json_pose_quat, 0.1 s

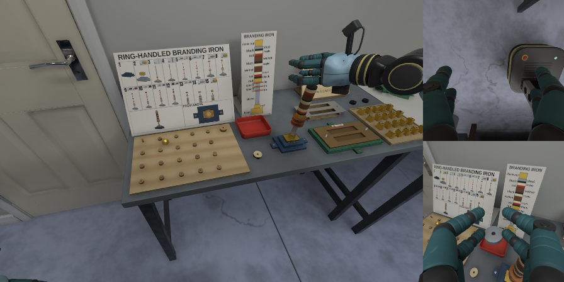R 563 -342 1081, 87 36 -32, 38 -93 -1, 23, tips 19 -20 131, 19 20 131, -19 20 131, -19 -21 131. L 251 369 789, 0 0 -100, 0 -100 0, 112, tips 19 66 131, 19 -66 131, -19 -66 131, -19 66 131. Base. Head -12 45. Camera 131 -17 1302, 69 -15 -71, -21 -98 0
{"right": {"position": [0.563, -0.342, 1.081], "rotation": [0.114, -0.799, -0.156, -0.570], "gripper": 0.023, "thumb": [0.019, -0.020, 0.131], "index": [0.019, 0.020, 0.131], "middle": [-0.019, 0.020, 0.131], "ring": [-0.019, -0.021, 0.131]}, "left": {"position": [0.251, 0.369, 0.789], "rotation": [0.001, 1.000, 0.000, -0.001], "gripper": 0.112, "thumb": [0.019, 0.066, 0.131], "index": [0.019, -0.066, 0.131], "middle": [-0.019, -0.066, 0.131], "ring": [-0.019, 0.066, 0.131]}, "base": [0.000, 0.000, 0.000], "head": [-0.208, 0.784]}

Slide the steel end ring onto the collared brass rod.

{"right": {"position": [0.564, -0.382, 1.087], "rotation": [0.106, -0.800, -0.141, -0.573], "index": [0.019, 0.019, 0.131], "middle": [-0.019, 0.014, 0.128], "ring": [-0.019, -0.013, 0.129]}, "left": {"rotation": [0.001, 1.000, 0.000, 0.000]}}
